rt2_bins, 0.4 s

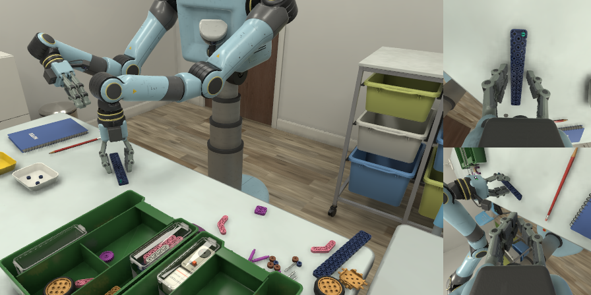R 576 -110 131, 0 76 -65, 0 -65 -76, 0. L 622 102 9, 0 0 -100, 88 -47 0, 38. Camera 1094 833 503, -70 -55 -46, -62 78 1

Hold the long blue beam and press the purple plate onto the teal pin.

0 128 128 128 128 128 128 255 129 140 149 128 128 131 161
